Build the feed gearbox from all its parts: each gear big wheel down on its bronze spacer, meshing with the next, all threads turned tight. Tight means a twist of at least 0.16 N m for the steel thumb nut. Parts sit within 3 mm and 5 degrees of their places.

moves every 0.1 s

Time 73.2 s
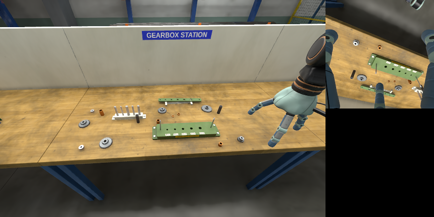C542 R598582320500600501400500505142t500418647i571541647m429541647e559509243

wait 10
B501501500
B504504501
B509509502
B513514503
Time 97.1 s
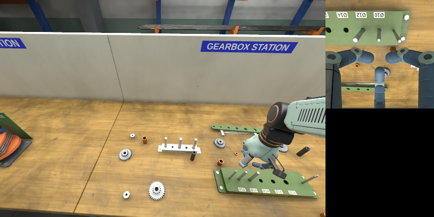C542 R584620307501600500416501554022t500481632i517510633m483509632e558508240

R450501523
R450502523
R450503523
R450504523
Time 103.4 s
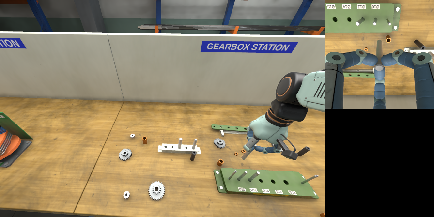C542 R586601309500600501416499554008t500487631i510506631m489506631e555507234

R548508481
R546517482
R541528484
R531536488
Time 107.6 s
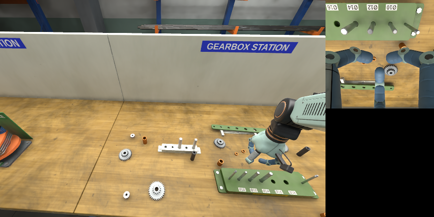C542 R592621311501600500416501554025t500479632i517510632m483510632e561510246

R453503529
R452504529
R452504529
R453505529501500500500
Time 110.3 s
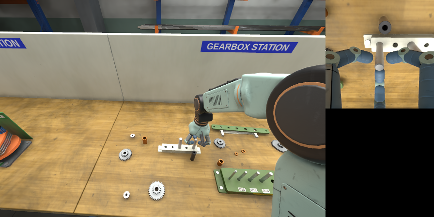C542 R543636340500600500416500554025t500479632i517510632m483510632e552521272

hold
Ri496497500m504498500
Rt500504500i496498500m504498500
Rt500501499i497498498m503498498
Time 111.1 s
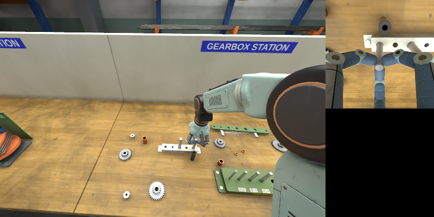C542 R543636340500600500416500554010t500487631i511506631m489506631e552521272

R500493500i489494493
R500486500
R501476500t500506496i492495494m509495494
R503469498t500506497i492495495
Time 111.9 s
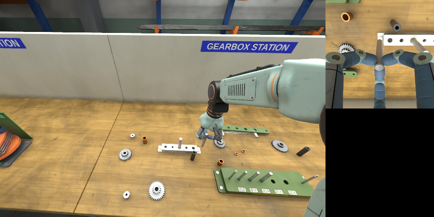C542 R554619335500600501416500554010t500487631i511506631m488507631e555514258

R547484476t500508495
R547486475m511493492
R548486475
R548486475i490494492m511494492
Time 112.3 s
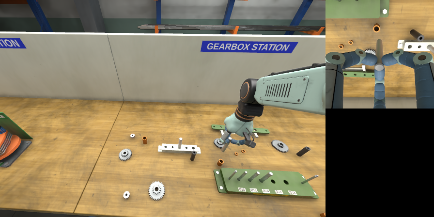C542 R572613325500600501416499554010t500487632i511506632m488506632e558510248

R547487475499500500500
R548487475i491494493
R548488476t500507495
R548489476m510494493
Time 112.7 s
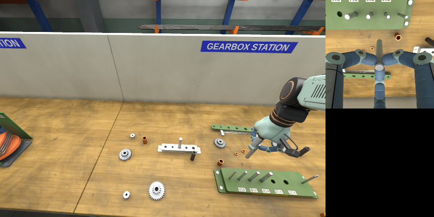C542 R595606313499600500416499554010t500487632i511506632m489507632e559509243

R549494475
R549500475
R545512477
R540523480
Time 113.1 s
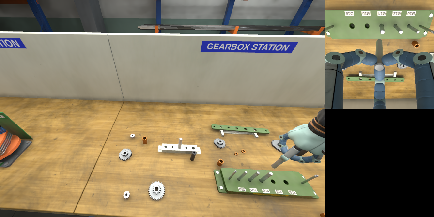C542 R616607303499600500416499554010t500487631i511506632m489506632e563509244

R528534486
R516539492
R507532497
R502520499
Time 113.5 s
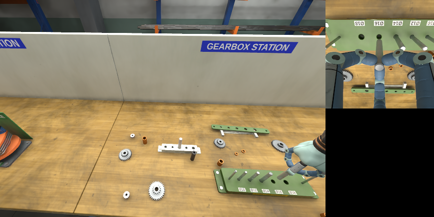C542 R624621299500600500416500554010t500487631i511506632m489506632e570512250

R500509500
hold
R500500500
hold
R500501500
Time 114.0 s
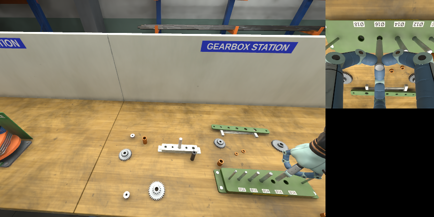C542 R624624299500600500416500554010t500487631i511506632m489506632e571512251

R500505501
R499510501
R500514501
R500516500
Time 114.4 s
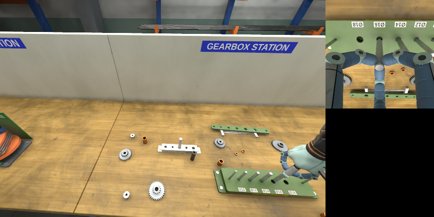C542 R624628299500600500416500554010t500487631i511506632m489506632e572513252

R500515500
R500514500
R500512500
R500509500
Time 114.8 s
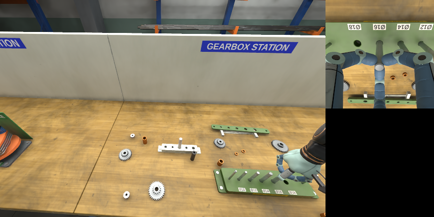C542 R624634299500600500416500554010t500487631i511506632m489506632e575515255

R500505500
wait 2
R500501500t500504498i495497497m506497497
Rt500501500i499500500m501500500
Rt500498500i502501500m498501500
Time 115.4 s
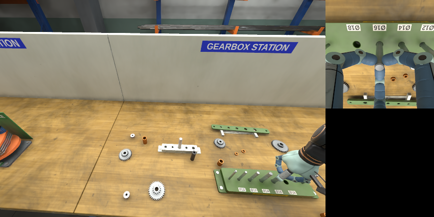C542 R624635299500600500416500554011t500486632i511507632m488507632e576515256

Rt500495500i504502500m496502500
Rt500492500i507504500m494503500
Ri507504500m494503500
Rt500497501i504503501
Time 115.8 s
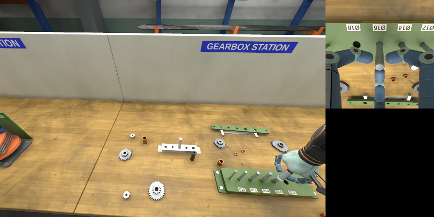C542 R624635299500600500416500554025t500479632i518510632m482510632e576515256

Rm498501501
R500499500
hold
R500496500
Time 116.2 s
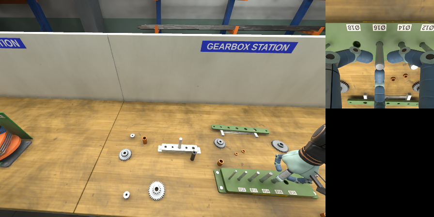C542 R624635299500600500416500554027t500479633i519511633m481511633e575515256

R500492499
R500484499
R500474500
R494471503
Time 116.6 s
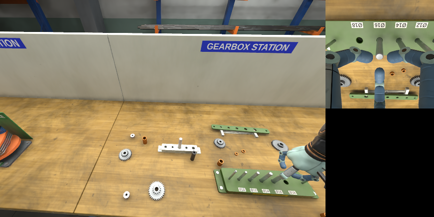C542 R624626299500600500416500554027t500479633i519511633m481511633e572513252

R485476507
R472484512
R461491517
R454496520
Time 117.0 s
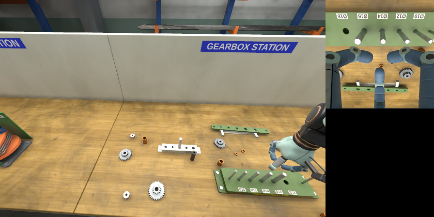C542 R610620305501600500416501554027t500479633i519511633m481511633e565511248

R452499521
R452501521
R452503520
R451503521
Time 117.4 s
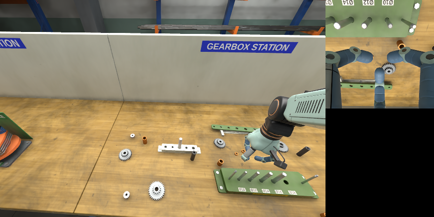C542 R589621313501600500416501554027t500479633i519511633m481511633e561510247

R452503521
R451503521
R451503521
R452503521
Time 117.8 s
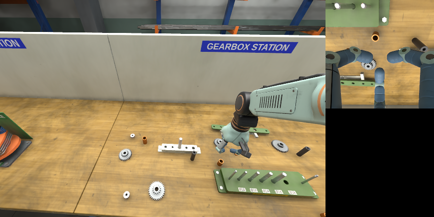C542 R568622322501600500416501554027t500479633i519511633m481511633e558511250

R452503522
R452504522
R452504521
R451503521
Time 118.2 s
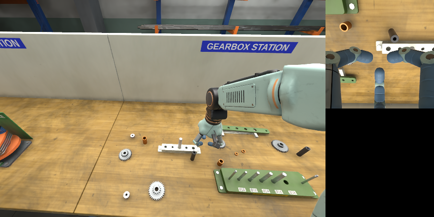C542 R547623331500600500416501554027t500479633i519511633m481511633e554514258

R452503521
R454505520501500500500
R458507518
R468508514
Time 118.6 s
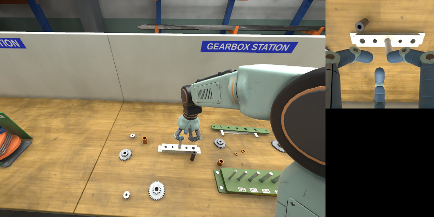C542 R528625339501600500416501554027t500479633i519511633m481511633e548518266

R481508509
R491506504
R497502501
hold
hold
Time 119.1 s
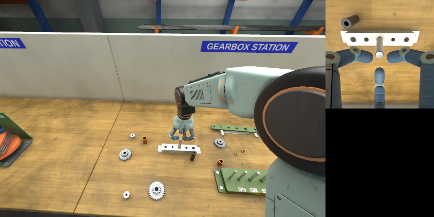C542 R524627341500600500416500554027t500479633i519511633m481511633e546520270

R500506500
R500511500
R500515501
R500515501
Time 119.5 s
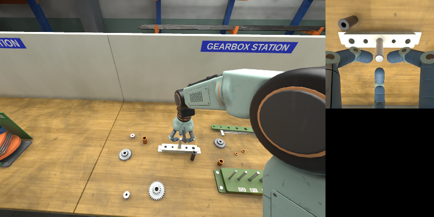C542 R524631341500600500416500554027t500479633i519511633m481511633e545521271

R500514500
R500512499
R500507500
hold
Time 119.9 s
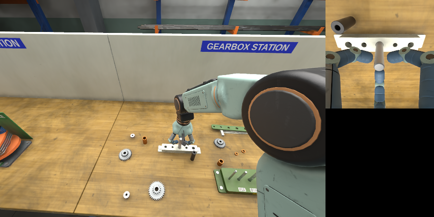C542 R524636341500600500416500554027t500479633i519511633m481511633e545523274

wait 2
Rt500506500i496497500m505498500
hold
Ri496497500m505497500
Rt500504500i496497500m504497500
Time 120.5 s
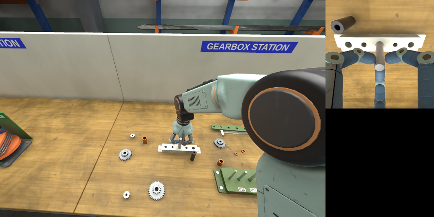C542 R524636341500600500416500554017t500484633i515509633m485509633e545523274

Rt500502498i496498497m504497497
Rt500506496i491495494m509495493
Rt500507494i490494492m511494491
hold
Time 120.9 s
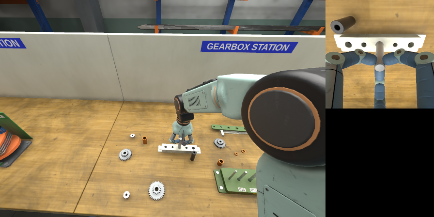C542 R524636341500600500416500554012t500486631i512507631m488507631e545523274

R500497500t500507496i490495494m510494493
R500491500m510494494
R501481500
R501471499
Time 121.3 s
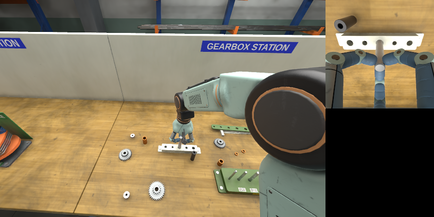C542 R524632341500600500416500554012t500486631i512507632m488507632e545522272

R507467496
R518467493i490494493m511493492
R531472488t500508495i489494492
R541479484
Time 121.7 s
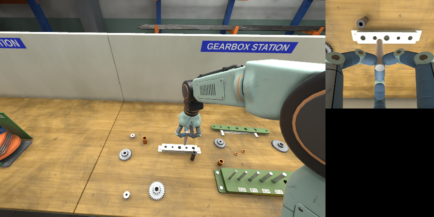C542 R532619338500600501416500554011t500486632i512506632m488507632e550516263

R546484482499500500500
R549487482t500507495i490495493
R549490481
R549491481
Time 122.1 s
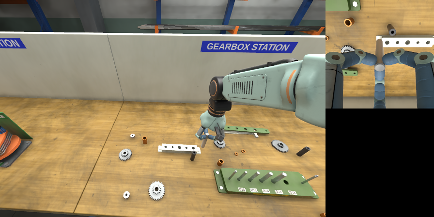C542 R553613330500600500416499554012t500486631i512506632m488507632e555512252

R549491481t500507496m510494493
R550491480
R549492481
R549492481
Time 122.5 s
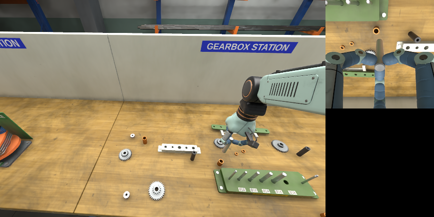C542 R574609322500600500416500554012t500486632i512506632m488507632e558509245

R549491481
R550491481
R550492482i491495494
R550491482
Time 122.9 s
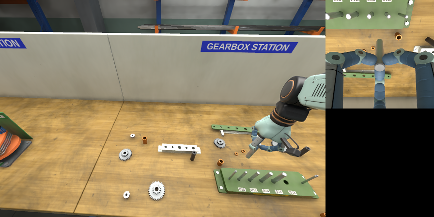C542 R593606315500600500416500554011t500486632i512507632m488507632e559509243

R550492481
R550493481500500500500
R550497482
R550503481
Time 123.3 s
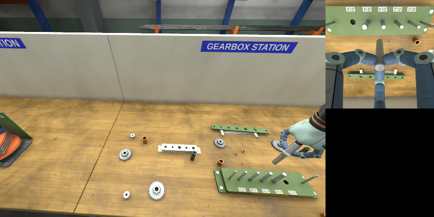C542 R617603306499600501416499554012t500486632i512506632m488507632e564510245

R547512482
R542523485
R533533488
R521539493
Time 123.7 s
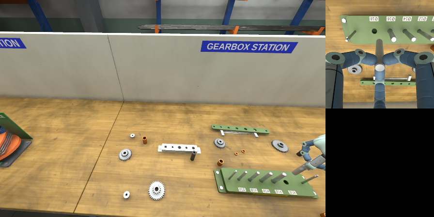C542 R635612299499600500416499554012t500486632i512506632m488507632e573513250

R510535496
R503524499
R500514500
hold
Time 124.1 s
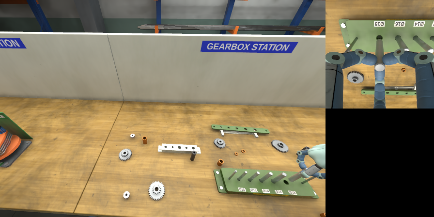C542 R638623298500600500416500554012t500486632i512506632m488507632e578515254

hold
hold
hold
R500506500
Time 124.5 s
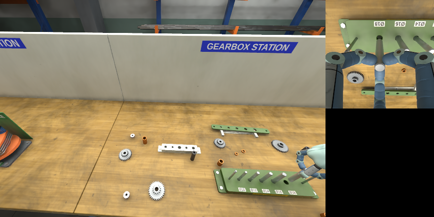C542 R638624298500600500416500554012t500486632i512506632m488507632e578515254

R500512500
R500514500t500506496m509494493
R500515500
R500515500
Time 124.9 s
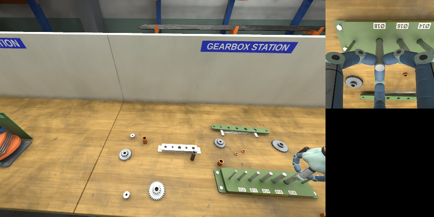C542 R638630298500600500416500554012t500486632i512506632m488507632e581517256

R500514501
R500512500
R500510500
R500505500
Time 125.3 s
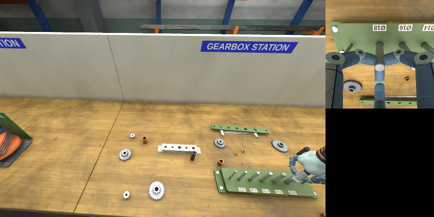C542 R638635298500600500416500554012t500486632i512506632m488507632e583518258

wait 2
Rt500504498i495497497m505497497
Rt500500501i499500500m501500500
Rt500498500i502501500m498501500
Rt500496500i504502500m496502500
R500501500t500493500i506503500m494503500
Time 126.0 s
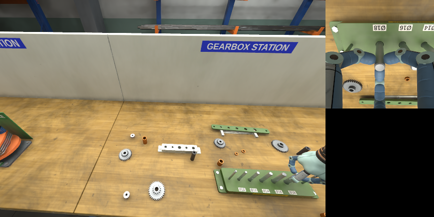C542 R638635298500600500416500554018t500483632i515508632m485508632e583518258

Rt500493500i505504500m495503500
Rt500496500
Rt500499500
hold
R500499500
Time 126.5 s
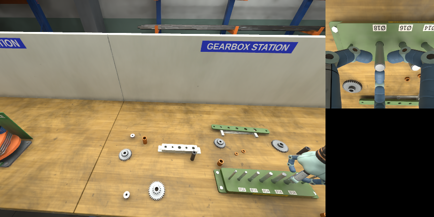C542 R638635298500600500416500554028t500478632i519511632m481511632e583518258

R500496500
R500492500
R500485500
R500475500
